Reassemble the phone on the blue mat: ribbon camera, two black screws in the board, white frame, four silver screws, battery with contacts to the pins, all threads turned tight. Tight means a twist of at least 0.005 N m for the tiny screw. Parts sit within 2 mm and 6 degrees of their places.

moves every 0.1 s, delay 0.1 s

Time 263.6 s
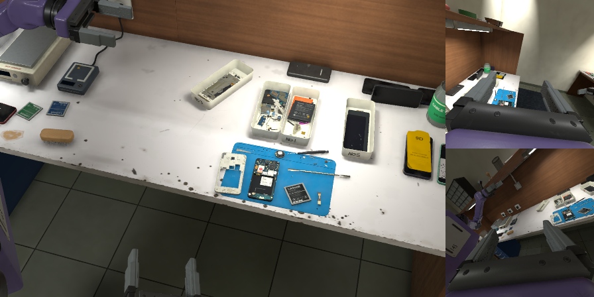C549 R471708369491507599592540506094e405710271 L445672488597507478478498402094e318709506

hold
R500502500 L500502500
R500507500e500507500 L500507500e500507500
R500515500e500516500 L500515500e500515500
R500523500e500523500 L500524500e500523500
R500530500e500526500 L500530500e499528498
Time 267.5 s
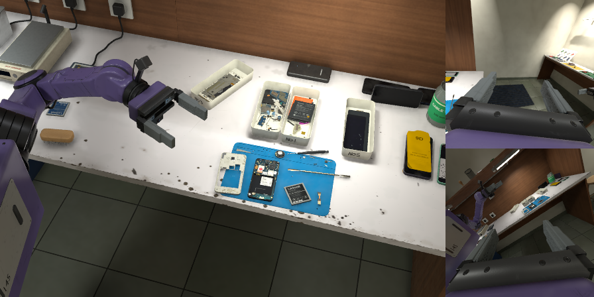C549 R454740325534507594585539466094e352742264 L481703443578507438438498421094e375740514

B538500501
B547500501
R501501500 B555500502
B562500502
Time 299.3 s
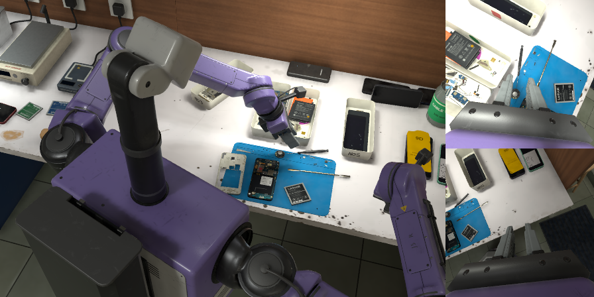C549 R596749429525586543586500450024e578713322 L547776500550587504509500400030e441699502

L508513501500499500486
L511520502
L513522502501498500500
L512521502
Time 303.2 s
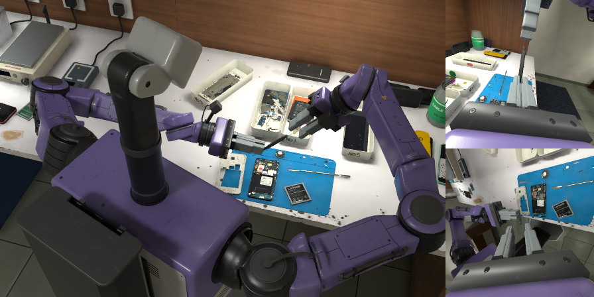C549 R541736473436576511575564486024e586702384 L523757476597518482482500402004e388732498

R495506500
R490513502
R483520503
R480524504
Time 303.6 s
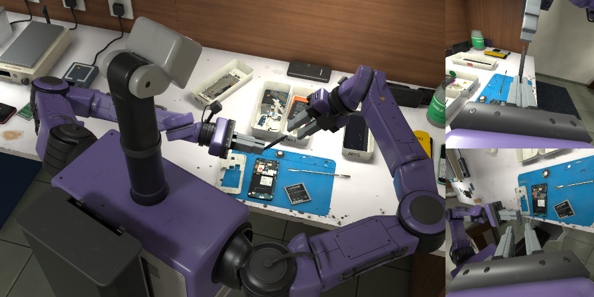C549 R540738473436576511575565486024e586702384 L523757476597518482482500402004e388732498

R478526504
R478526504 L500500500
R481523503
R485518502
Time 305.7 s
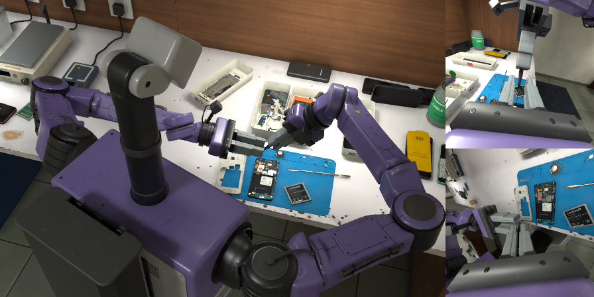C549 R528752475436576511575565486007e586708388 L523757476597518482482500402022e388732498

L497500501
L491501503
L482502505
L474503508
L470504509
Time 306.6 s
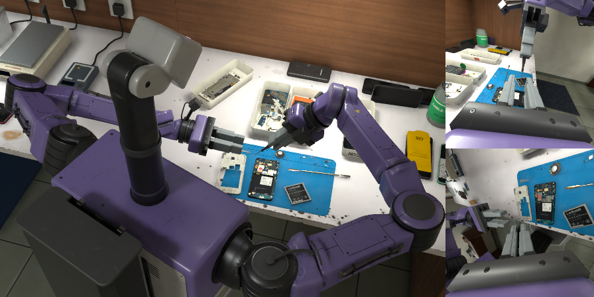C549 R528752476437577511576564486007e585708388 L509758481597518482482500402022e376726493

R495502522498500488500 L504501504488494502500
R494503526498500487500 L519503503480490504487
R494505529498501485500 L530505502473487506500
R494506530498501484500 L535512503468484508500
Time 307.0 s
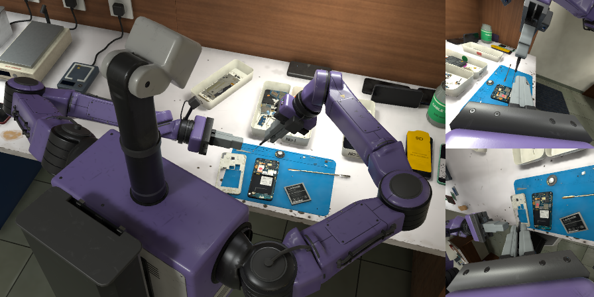C549 R527753483449585509584552485007e581704397 L511759482597518487490484402000e375727492

R493508530497501483500 L535519504464482509500e530553495
R494511528497500483500 L533526505461480509500
R496516523497500483500 L532531505460479509500
R498520518498500483500 L531533504459479510500
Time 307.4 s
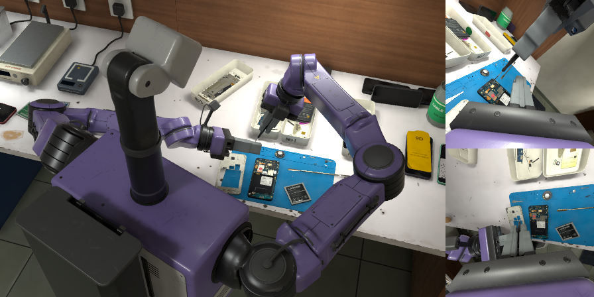C549 R524756494467594505593534483007e571698410 L523766483597525498513444418000e385745491

R499522515498500483500 L531534503460480510500
R500522513498500484500 L530532503461480509500
R500521512498500485500 L528530502464481509500
R500519510498500487500 L524526501467483508500
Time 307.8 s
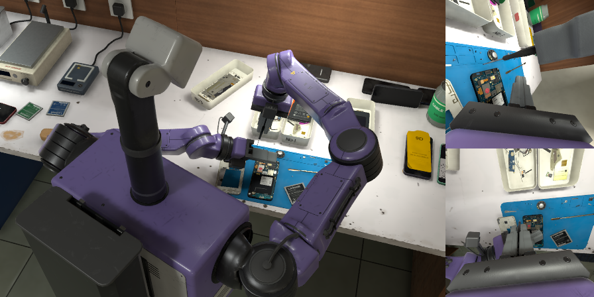C549 R524764499486599502597514482007e561697419 L534777484593537506536416458000e398761485

R500516508498500488500 L518521500472486507500
R500511505499500491500 L512514500480489505500
L506507500489494503500
R500501501500500498500 L502502500
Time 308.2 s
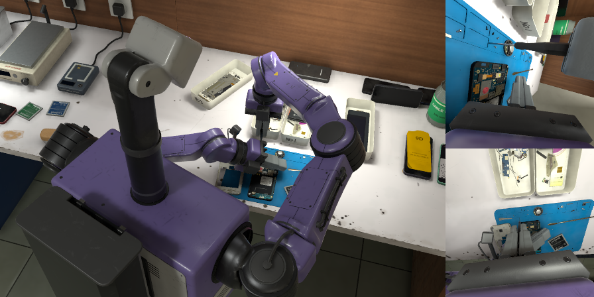C549 R524769502499600500598501482007e554697424 L540784485588546507547412493000e408768479

hold
hold
hold
R500500500500477500500
R500501500500453500500
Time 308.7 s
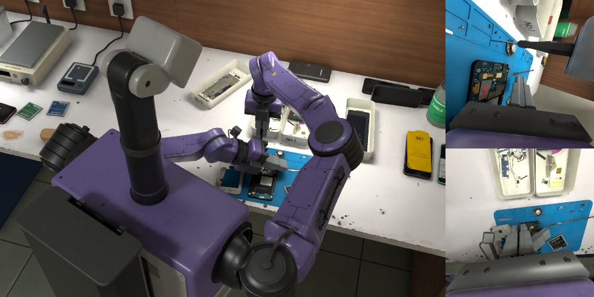C549 R524769502500600500598500482007e553697425 L540785485588547507547412495000e409769479

R500501500500436500500
R500502500500432500500
R500501500500431500500
R500501500500431500500
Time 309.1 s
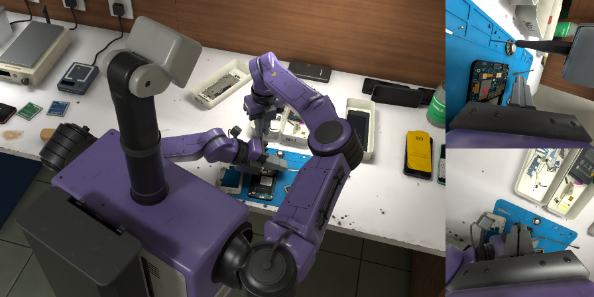C549 R524769502500600500590500544007e553697425 L541785485588547507547412495000e409769479

R500501500500431500500
R500502500500431500500
R500502500500431500500
R500502500500431500500
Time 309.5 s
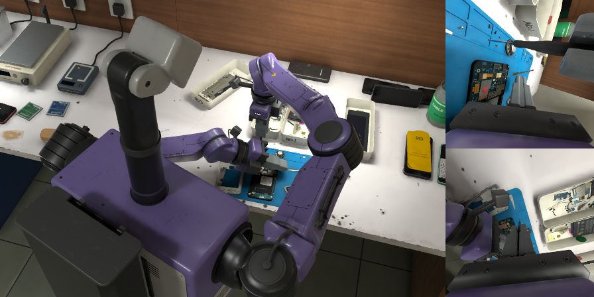C549 R524770502500600500527500596007e553697425 L540785485588547507547412495000e409769479

R500501500499431500500
R500501500499431500500
R500501501500431500500
R500502501500435500500
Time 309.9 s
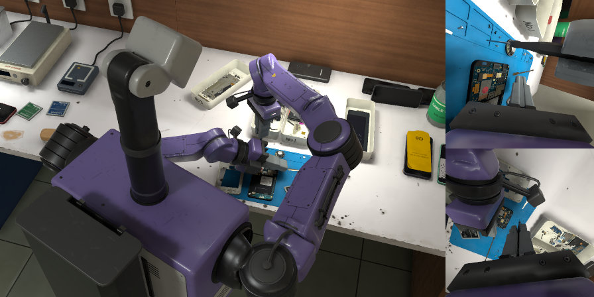C549 R524771502500600500447500585007e552697425 L541785485588547507547412495000e409769479

R500503500500454500500
R500504500
R500504500
R500504500500499500500
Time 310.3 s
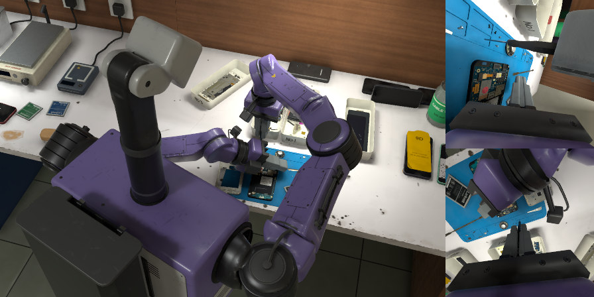C549 R524772502500600500408500539007e552698425 L541785485588547507547412495000e409769479

hold
R500502499
R500502500
hold
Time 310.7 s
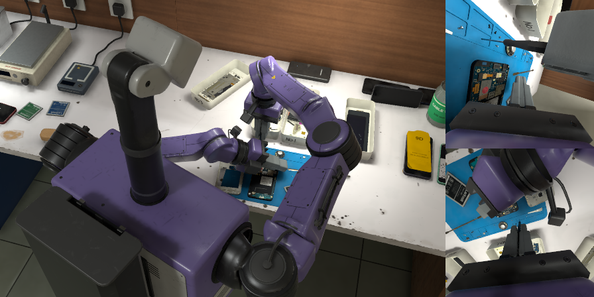C549 R524773502500600500408500538007e552698425 L540785485588547507547412495000e409769479

R500502500
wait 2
R500499500
R500497500500502501500
R501495500500513502500
R503494499501527505500
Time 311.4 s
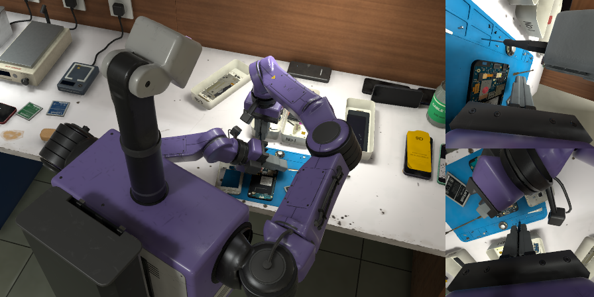C549 R524772502500600500408500539007e552698425 L540785485588547507547412495000e409769479

R507496497502541511500
R510499495502549517500
R514502494501552523500
R514503493499553527500
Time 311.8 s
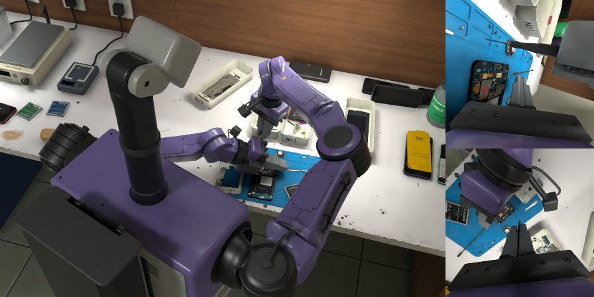C549 R526771501490599504432490572007e559700422 L540785485588547507547412495000e409769479

R515504493496552530500
R514505493493549532500
R514507494490544533500
R514509494490538533500
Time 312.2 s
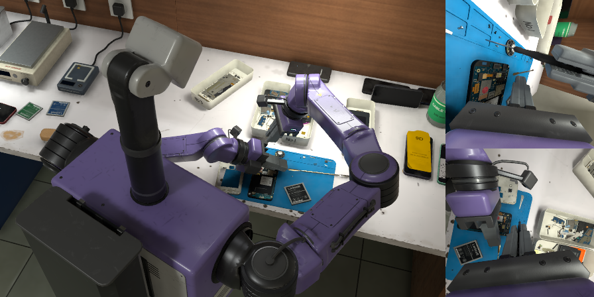C549 R531772499462591516493480598007e573709410 L540785485588547507547412495000e409769479

R512511495492529530500
R510511495495520525500
R506509497497510516500
R503506499499504508500
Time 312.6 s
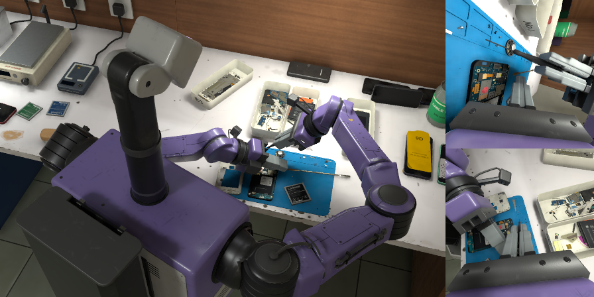C549 R535776497439575526536496593007e579720401 L541785485588547507547412495000e409769479

R500504500
R499504500
hold
R500502500
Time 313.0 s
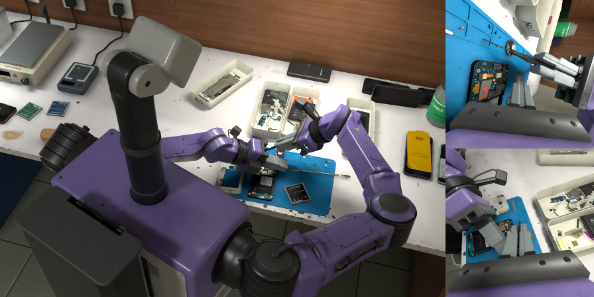C549 R536778497435571528540500592007e579723399 L540785485588547507547412495000e409769479

R500502500
hold
hold
R500500500
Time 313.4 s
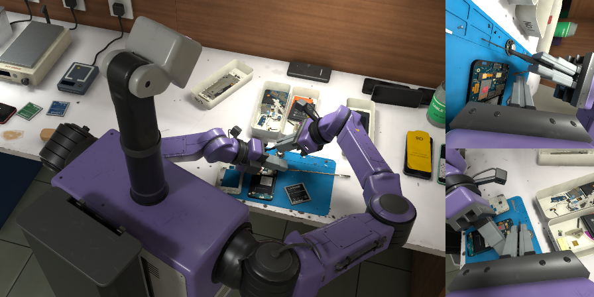C549 R536778497435570528540500592007e579724399 L541785484588547507547412495000e409769479

R500498500
R500496500
R500493500
R501490500 L501499501
R503487501 L503499502
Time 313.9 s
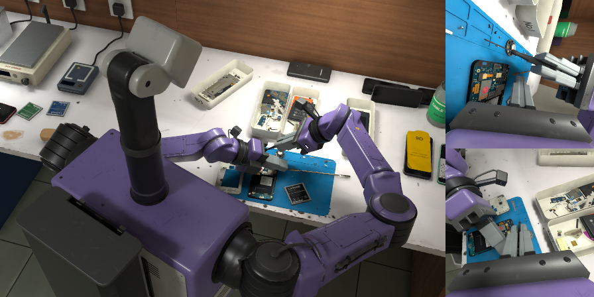C549 R536777497435571528539500592007e579723399 L541785485588547507547412495000e409769479

R510489504 L509500505
R515494507 L514500507
R515502507 L514500507
R510507505 L509500505
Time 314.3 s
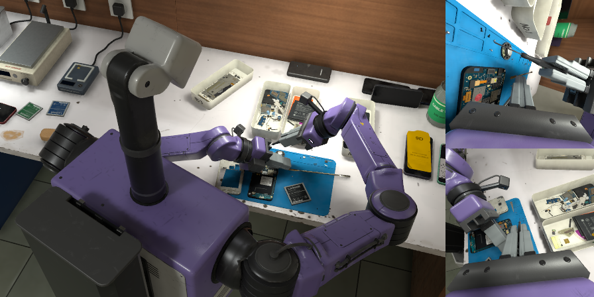C549 R540773498435571528539500592007e579721400 L544784486588547507547412495000e411769480

hold
R501503500
hold
hold
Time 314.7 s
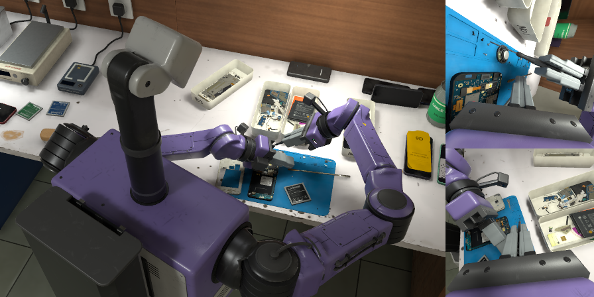C549 R541775499435571528539500592007e578722401 L545784487588547507547412495000e414768480

hold
R499501499
R497502499
R497504498
R497505499
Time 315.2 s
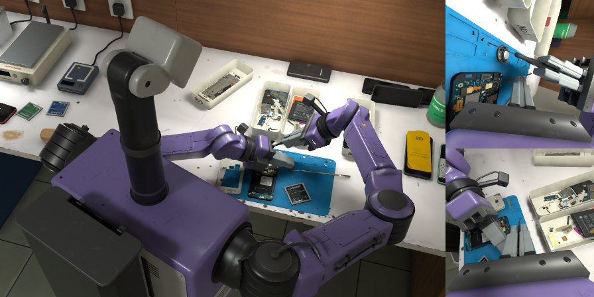C549 R541776499435571528539500592007e579722401 L545784487588547507547412495000e414768480

R499505499
R499504500
hold
R501501501
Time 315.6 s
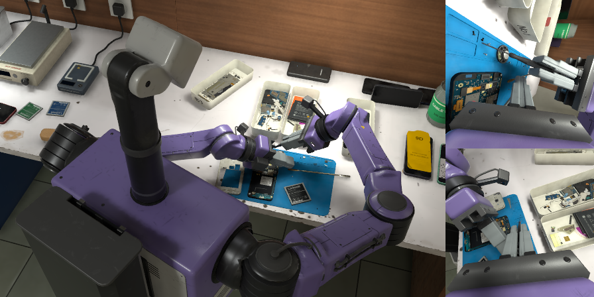C549 R540777499435571528539500592007e579723401 L545785487588547507547412495000e414768480

hold
hold
R501500501
hold
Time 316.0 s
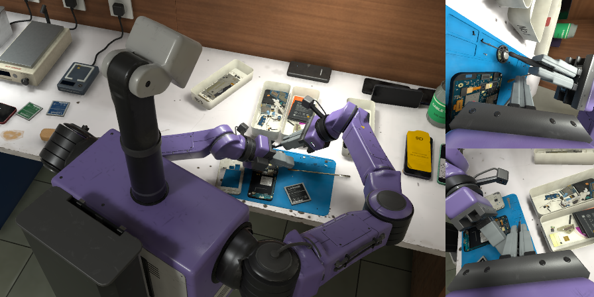C549 R541778499435571528539500592007e578723401 L545785487588547507547412495000e413768480

hold
R500498500
R500497500
R500496500
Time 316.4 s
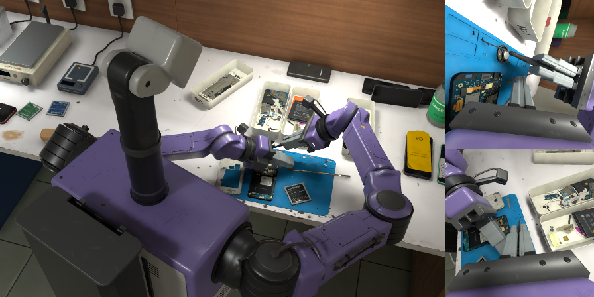C549 R541777499435571528539500592007e578723401 L545785487588547507547412495000e413768480

R500496500
R500495500
hold
hold
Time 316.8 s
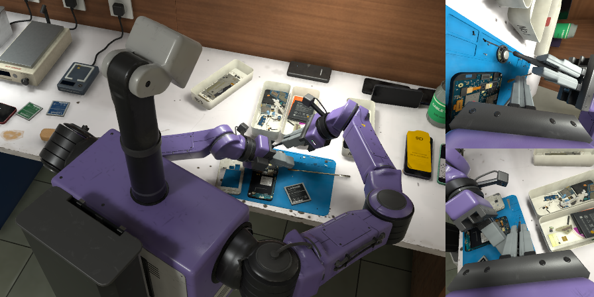C549 R541776499435571528539500592007e578723401 L545785487588547507547412495000e413768480

hold
hold
hold
hold
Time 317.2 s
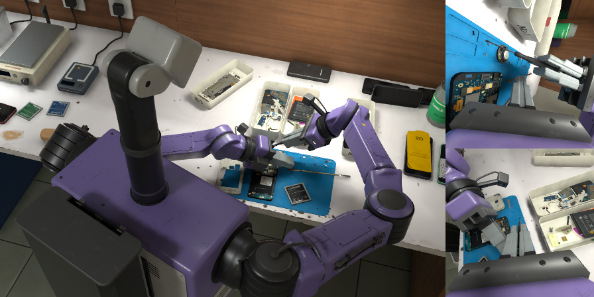C549 R541776499435571528539500592007e578722401 L545785487588547507547412495000e413768480

hold
hold
R500495495 L500500495
R500491488 L500499489
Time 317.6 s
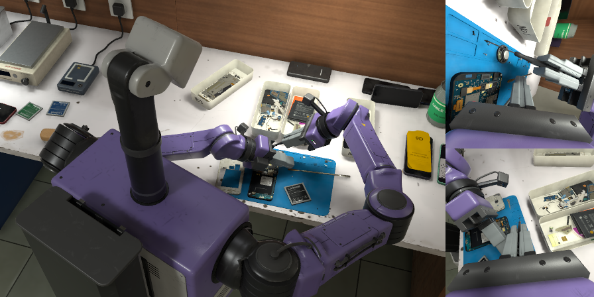C549 R541776499435571528539500592007e578722401 L545785487588547507547412495000e413768480

R501491476e514491478 L501499476
R501495466 L501499466
R502498459 L501500459
R502500457 L501500457
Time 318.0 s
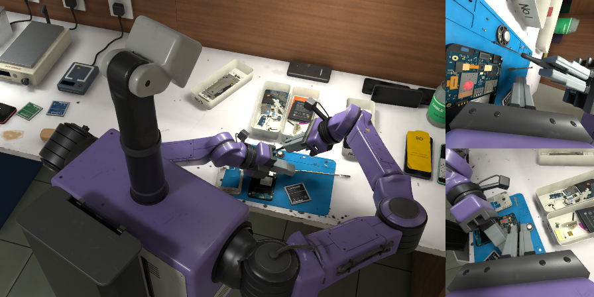C549 R541773491435571528540499592007e582720394 L545784479588547507547412495000e414770478

R501500456 L501500457
R501500456 L501500457
R501500456 L501500457e506514475
R502500456 L501500456
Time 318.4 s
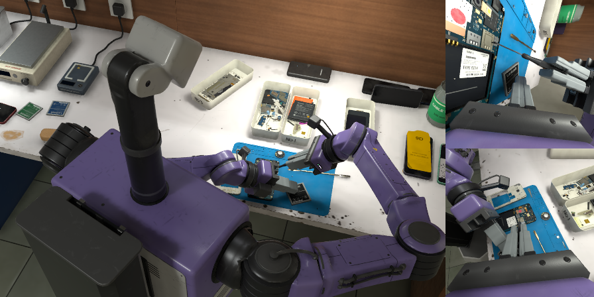C549 R542773475435571529540499592007e588719380 L546784464588547507547412495000e415775471

R502500457 L501500457
R502500460 L501500460
R501502468 L501499469
R501504478 L501499478
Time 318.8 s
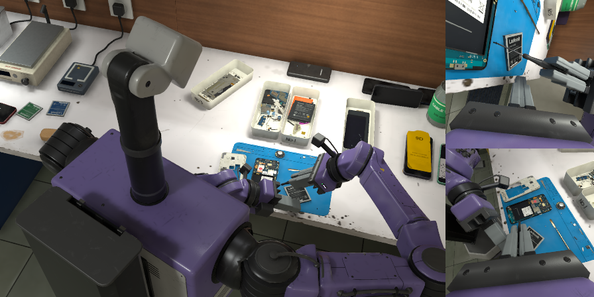C549 R543773461435571529540499592007e590718365 L546785449588547507547412495000e418779462

R500504489 L500500488
R500503496
hold
hold
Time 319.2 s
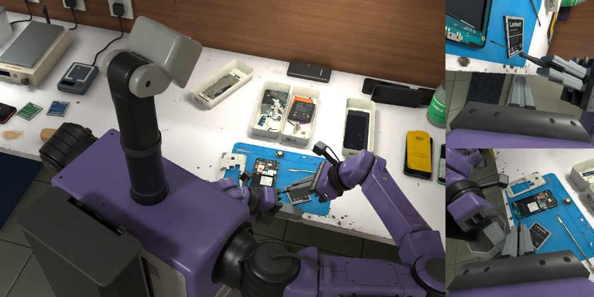C549 R543774457435571528539500592007e590718360 L546784445588547507547412495000e419780459

hold
hold
hold
hold
